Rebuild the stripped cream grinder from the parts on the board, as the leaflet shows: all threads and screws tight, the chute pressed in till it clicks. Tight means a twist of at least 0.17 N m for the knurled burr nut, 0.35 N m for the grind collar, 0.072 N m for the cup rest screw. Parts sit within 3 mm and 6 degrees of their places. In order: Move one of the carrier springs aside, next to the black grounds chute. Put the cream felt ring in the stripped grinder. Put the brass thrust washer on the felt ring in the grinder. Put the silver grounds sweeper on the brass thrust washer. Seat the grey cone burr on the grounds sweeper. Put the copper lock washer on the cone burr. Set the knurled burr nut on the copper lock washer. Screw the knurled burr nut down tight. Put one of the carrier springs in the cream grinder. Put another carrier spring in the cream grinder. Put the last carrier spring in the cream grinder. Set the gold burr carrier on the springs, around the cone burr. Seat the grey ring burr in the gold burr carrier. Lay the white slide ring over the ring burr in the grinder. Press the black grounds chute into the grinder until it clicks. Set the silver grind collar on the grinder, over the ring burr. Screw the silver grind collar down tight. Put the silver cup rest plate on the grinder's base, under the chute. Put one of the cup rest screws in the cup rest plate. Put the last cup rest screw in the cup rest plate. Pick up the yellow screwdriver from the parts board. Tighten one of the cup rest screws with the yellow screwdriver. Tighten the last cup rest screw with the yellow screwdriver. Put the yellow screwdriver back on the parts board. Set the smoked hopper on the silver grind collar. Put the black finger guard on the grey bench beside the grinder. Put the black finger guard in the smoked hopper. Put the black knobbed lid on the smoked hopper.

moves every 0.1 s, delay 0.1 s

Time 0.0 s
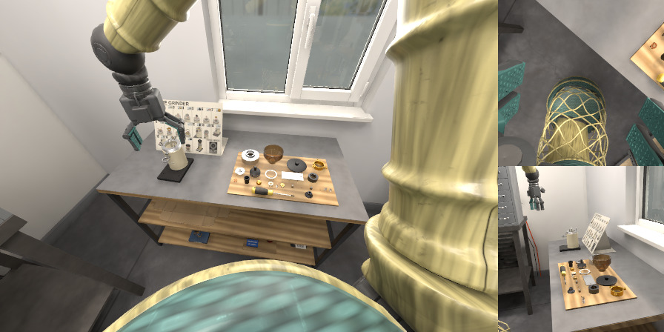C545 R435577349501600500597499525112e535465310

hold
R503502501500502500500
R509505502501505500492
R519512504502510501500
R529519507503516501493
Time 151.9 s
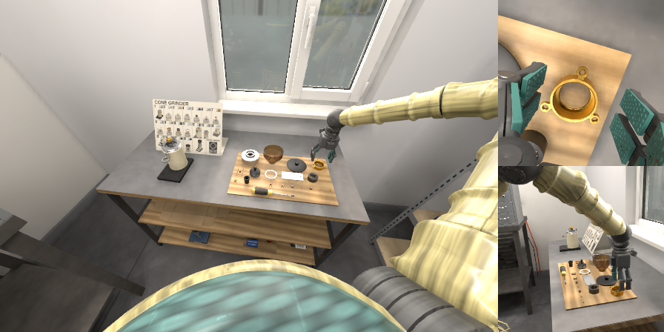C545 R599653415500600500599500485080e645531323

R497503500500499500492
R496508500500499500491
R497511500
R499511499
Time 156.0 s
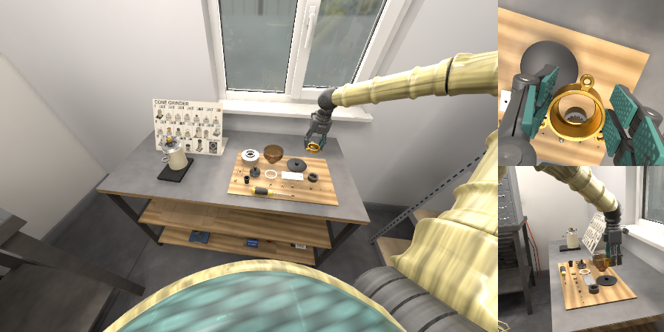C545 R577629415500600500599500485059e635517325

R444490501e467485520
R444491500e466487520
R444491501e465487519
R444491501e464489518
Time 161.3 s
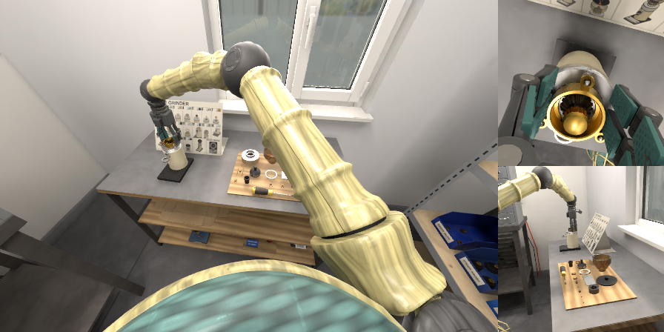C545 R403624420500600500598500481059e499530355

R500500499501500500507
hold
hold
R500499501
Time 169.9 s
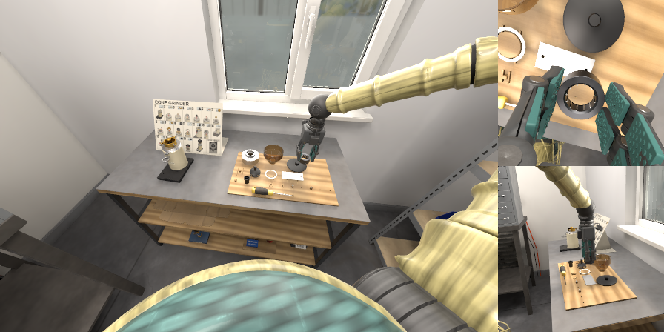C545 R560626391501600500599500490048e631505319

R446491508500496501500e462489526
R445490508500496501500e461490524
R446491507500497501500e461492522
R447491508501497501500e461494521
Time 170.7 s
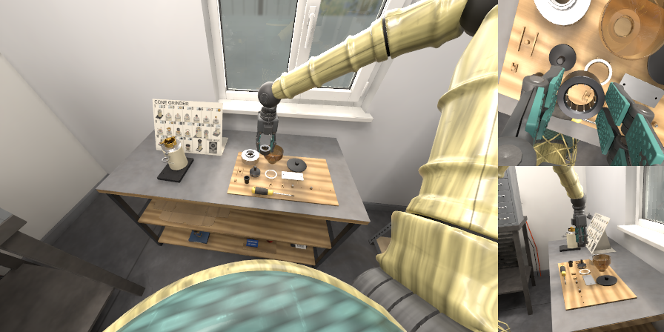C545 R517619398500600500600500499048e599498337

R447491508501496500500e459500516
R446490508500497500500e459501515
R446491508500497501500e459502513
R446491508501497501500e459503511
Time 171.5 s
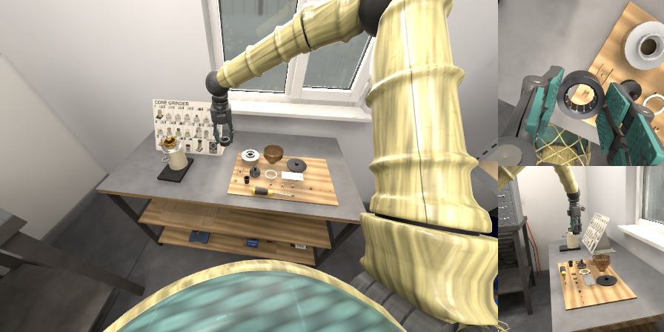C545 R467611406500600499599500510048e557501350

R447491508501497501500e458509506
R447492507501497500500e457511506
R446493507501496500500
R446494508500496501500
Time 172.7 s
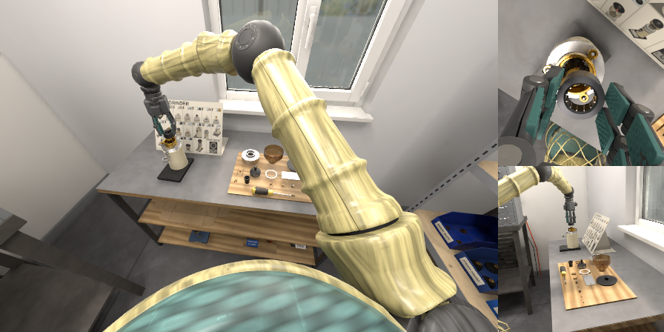C545 R404609415500600500597500523048e505523354

R499508500
hold
hold
hold
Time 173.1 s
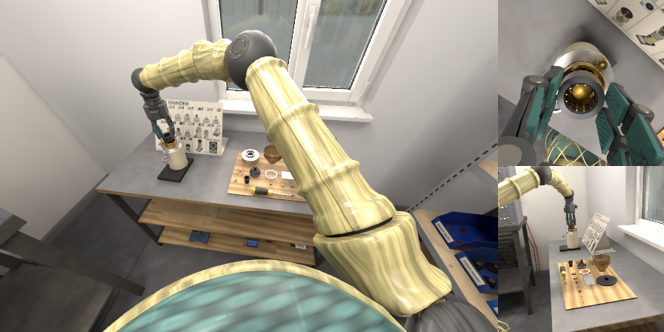C545 R402613416500600500597500524048e502526354

hold
hold
R501499500
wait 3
R500501499
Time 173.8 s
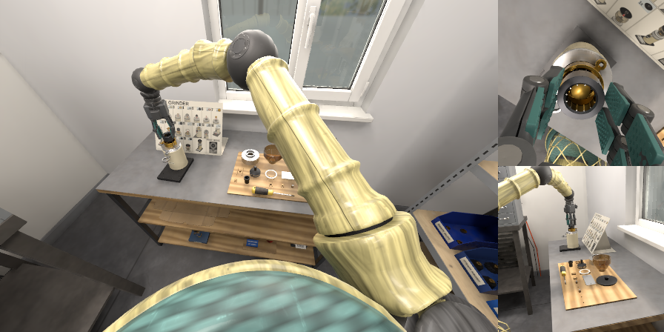C545 R403613416500600500597500523048e502525354

R501502499
R501503499
R500502500500501500500
R500502500500508500500
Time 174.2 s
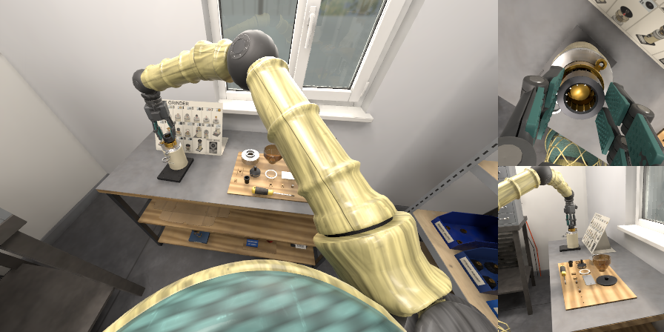C545 R403614415500600500597500523048e503526354

R500501500500515500500
R500501499500518500500
R500501499500518500500e497497498
R500501500501518500500
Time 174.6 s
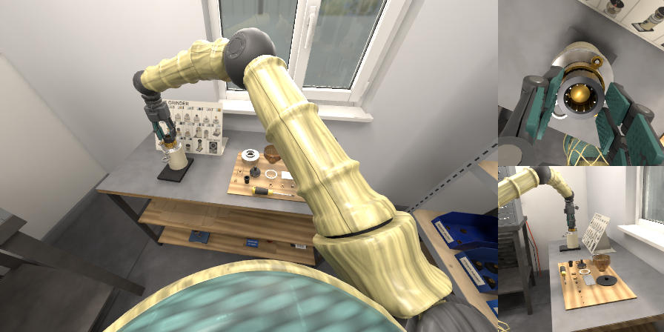C545 R403615415500600500600500502048e501525353

R500502500500517500500
R500504499500511500500
R500506499
R500507500
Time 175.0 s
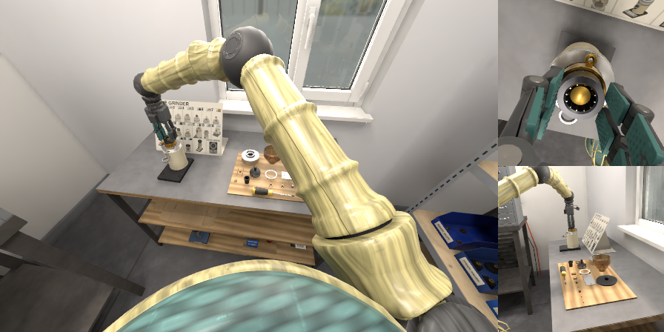C545 R403617415500600501598500482048e500524352

R500507500
R500504500
hold
hold
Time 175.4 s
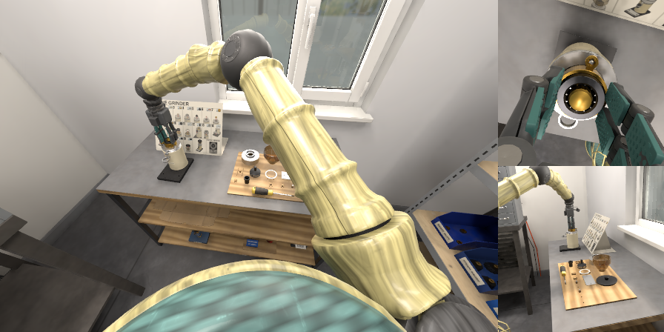C545 R403620415500600501598500482048e499525352

R500499499500500500510
R500500500500500500507
hold
hold
R500499499
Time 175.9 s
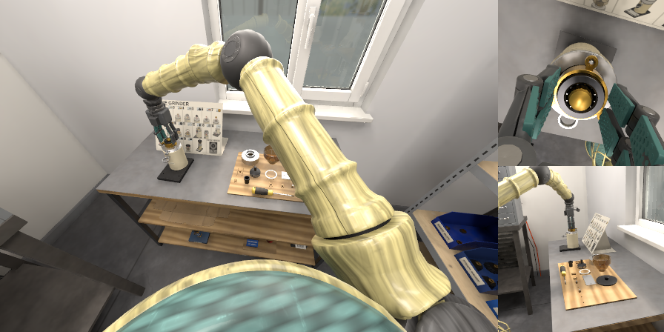C545 R403620416500600501598500482055e499525352

R500493499
R502486499e505495500
R510477498
R521473497500500500504
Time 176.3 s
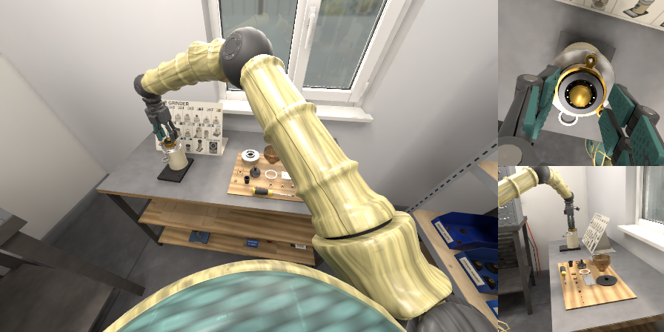C545 R403617415500600501598500482055e500524352

R536482494
R548498492499499500507e544475503
R553509492e548480505
R554512493499500500510e546483503
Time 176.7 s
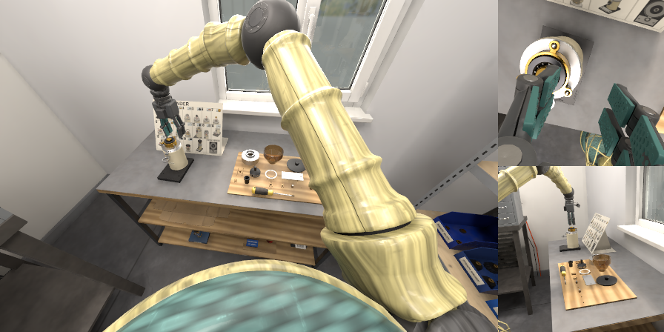C545 R417610413500600501598500482055e514513352

R553511492e544484501
R553510491500499499503e543486500
R553510492e543488499
R553512492
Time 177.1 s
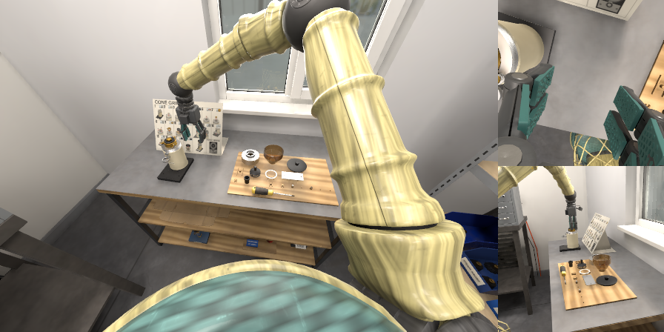C545 R440615410500600502599501483068e534505352

R553511492499500500500
R552511491499499500505e542493497
R552510492e542495497
R553511492499500499503e540495495
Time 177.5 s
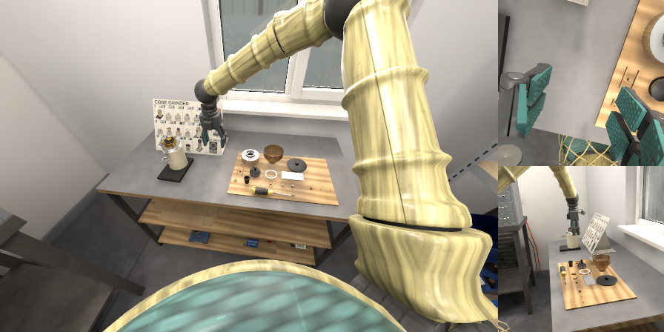C545 R464620406499600501599501484073e553501351

R553511492e540496493
R552511492e540498493
R552511492500499499503e540498491
R553511492500499499506e540499490
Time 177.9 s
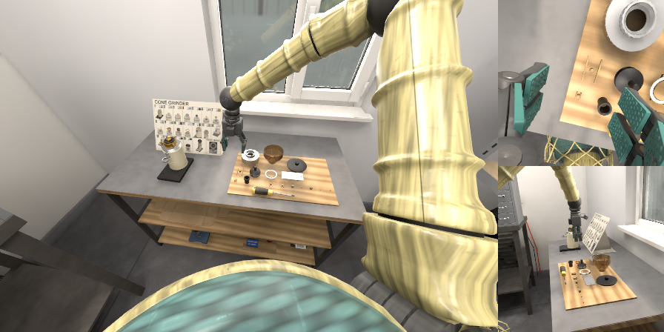C545 R486625402499600501599501484076e571499348

R552511492
R552511492499499500500
R549516492499499500503e537505491
R546522493e532508494
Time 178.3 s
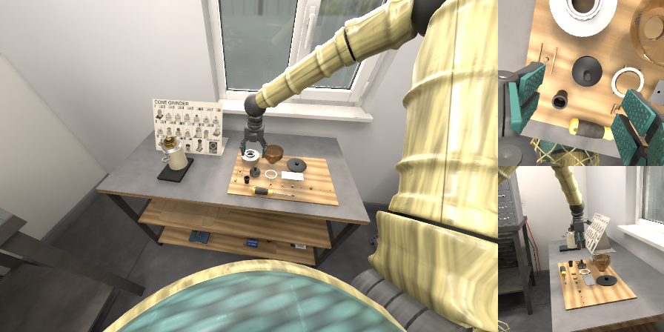C545 R509630399499600500599501486082e588499343

R537529494500500499500e521511500
R528534496e511513505
R519537498e502515510
R513537498e498515512
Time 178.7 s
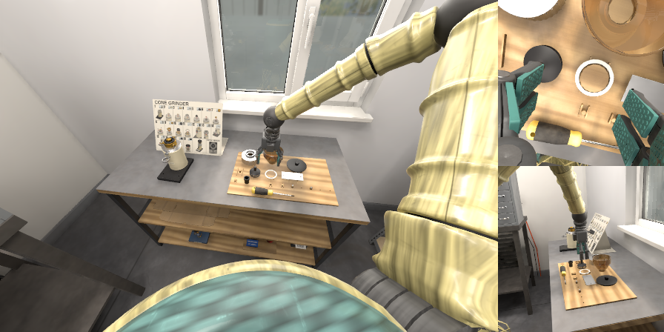C545 R526642396499600500599501486085e599504342

R509528498e496512510
R505518498e497507506
R502508499
hold
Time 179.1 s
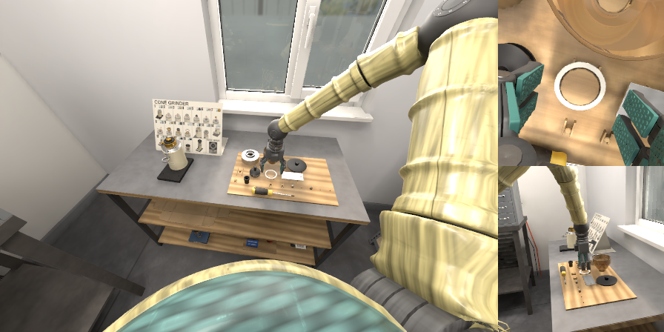C545 R531655395500600500599500486085e598509346

hold
hold
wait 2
R498499500
hold
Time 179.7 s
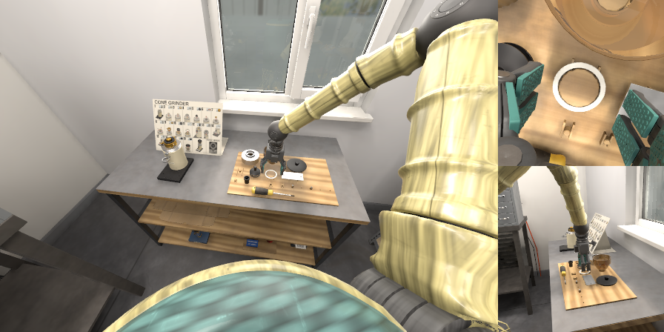C545 R531655395500600500599500486085e598509347

hold
R500500499
hold
R500501500500500500491
R499505500
R499509500500500500491
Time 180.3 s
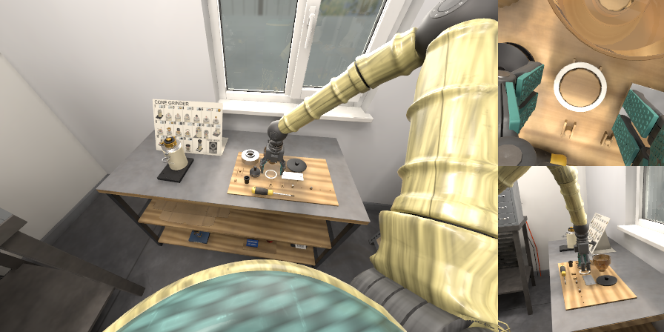C545 R531656395500600500599500486078e597510347

R499512500
R499512500
R500509500
R500505500
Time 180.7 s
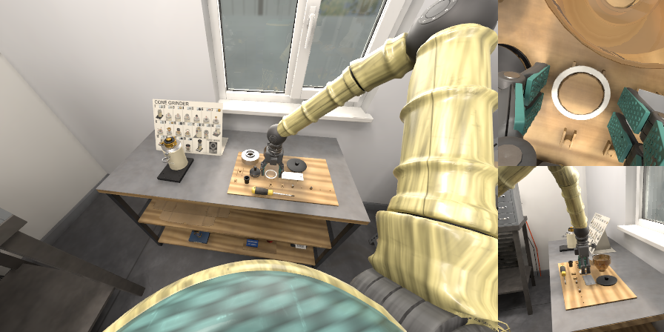C545 R530661395500600500599500486075e595512349

hold
hold
R499499500500500500483
hold
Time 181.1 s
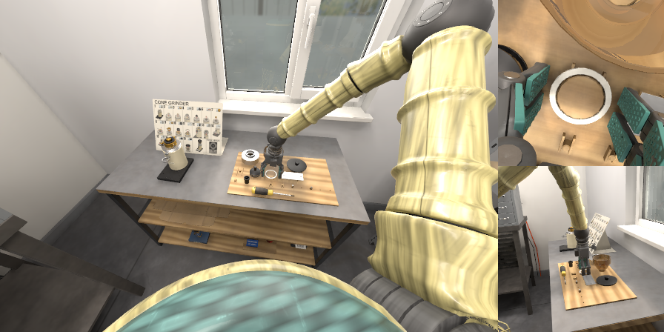C545 R530662395500600500599500486075e595512350

R500500500
hold
hold
R500497500
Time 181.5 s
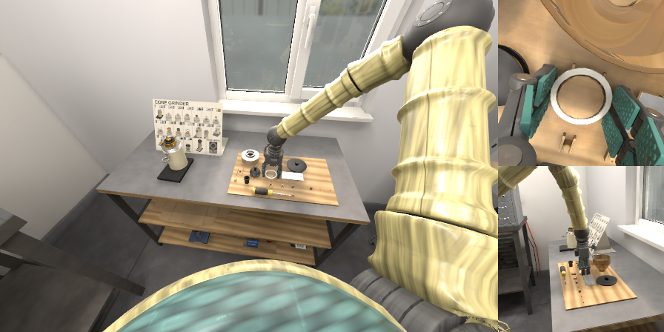C545 R530661395500600500599500486062e595512350

R500493500e505498497
R499487499e507495494
R500483499e506493493
R500485499e505494494
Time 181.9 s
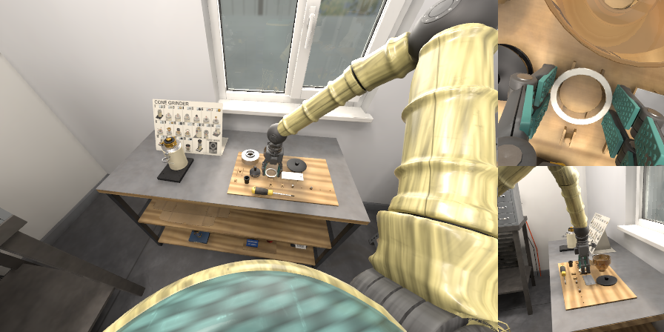C545 R530657395500600500599500486062e597510347

R499490500
hold
R500499500
hold
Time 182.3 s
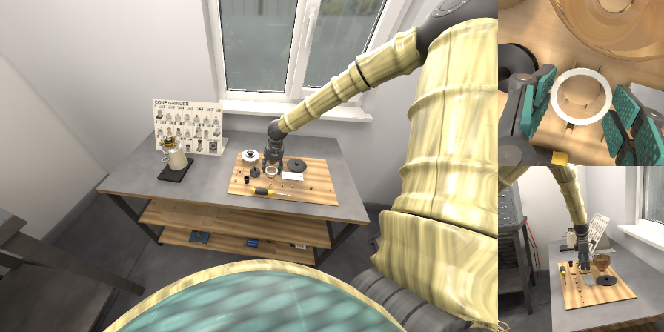C545 R530654395500600500599500486062e598509346

hold
R498494500
R496486500
R493474500e504489490
R489464501e504486487
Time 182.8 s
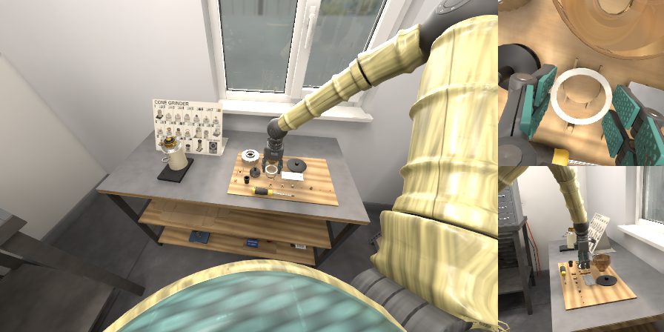C545 R530652395500600500599500486062e598508345

R481459502e498484489
R471460504e489485494
R461468506e477489501
R454478507500499500500e469493507
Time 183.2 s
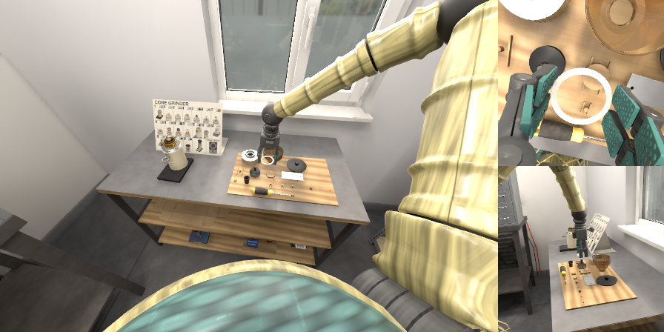C545 R521635397500600500599500486062e597501341

R450484507e464496511
R449486507500499500500e463498511
R449487507e463500510
R449487508500499501500e463501509
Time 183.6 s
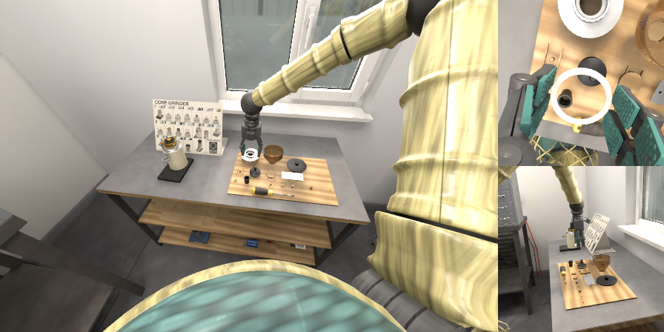C545 R501627400501600500599499487062e582498345

R449487508e464502509
R450487507e464502508
R450487507e463503507
R449487507501499501500e463504506
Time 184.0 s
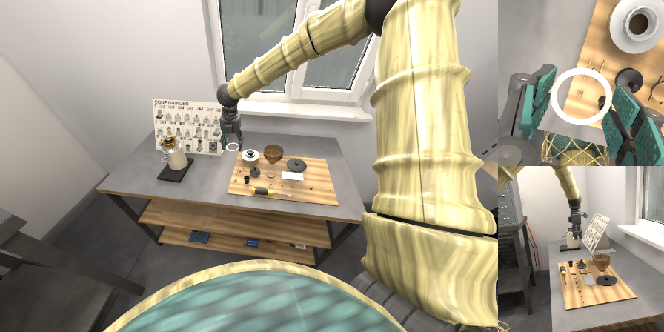C545 R479621403500600500599500488062e565499349

R449487507e462506505
R450488508500499500500e461507505
R450488508500499500500e461509504
R448489507e460510504
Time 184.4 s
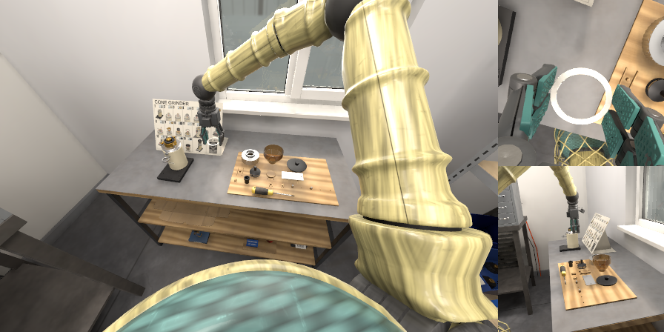C545 R457616407500600500599500489062e548502351

R449491507501499501500e460512503
R448492508e458514502
R449495508e457516501
R448497508e456519501
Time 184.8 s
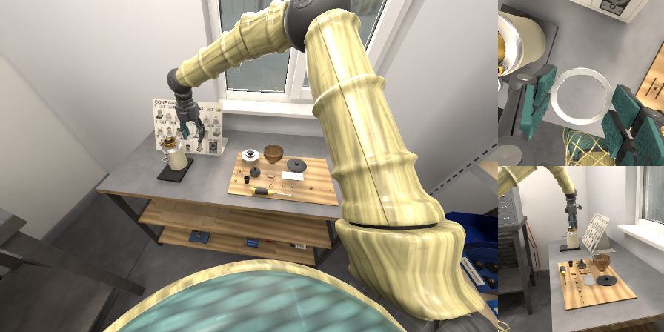C545 R434611410500600500600500490062e530507353

R448498508501499501500e455523501
R450501507e456525499
R457507506
R467513505
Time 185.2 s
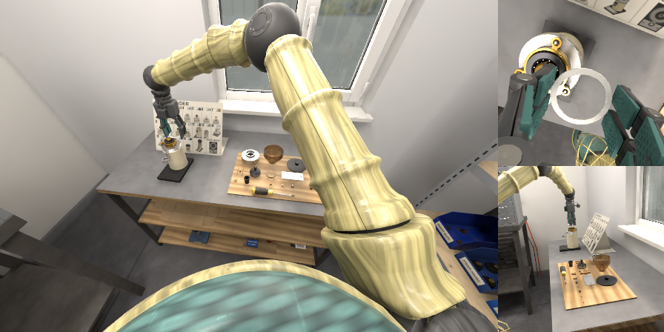C545 R412611414499600500600501491062e510517353

R482515503
R493514502500499500500
R499508501
hold
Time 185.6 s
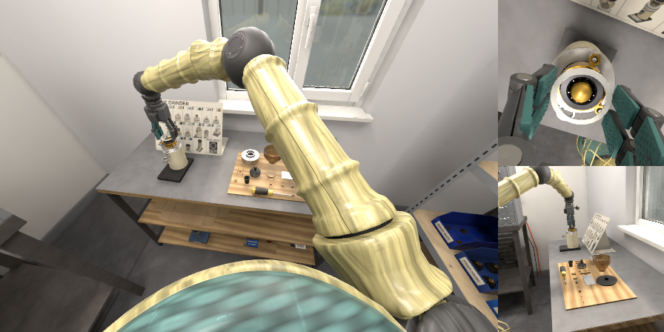C545 R402616415499600500600501492062e501525353

hold
hold
hold
hold
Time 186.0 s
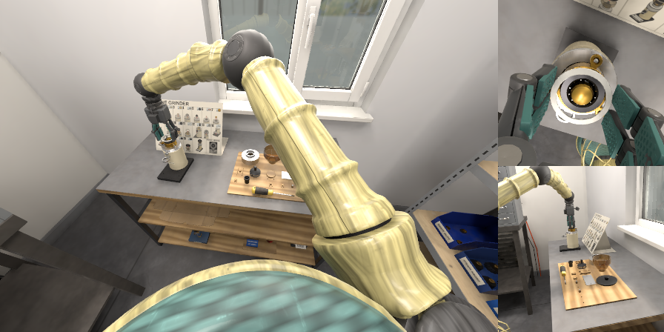C545 R402617415499600500600501492062e500525353

R501500500
hold
R501500500
hold
hold
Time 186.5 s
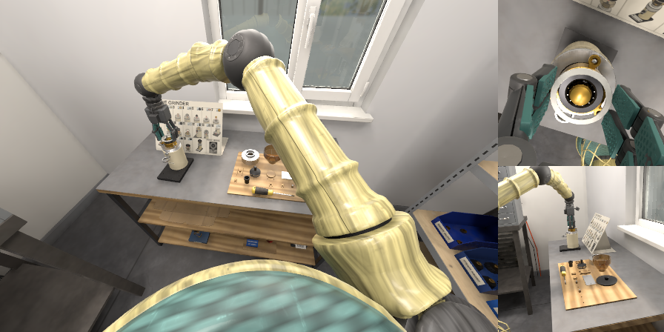C545 R403617415499600500600501492062e501525353

hold
R500502500
R500504500
R500504500
R500504500500499500500
R500503499500493500500
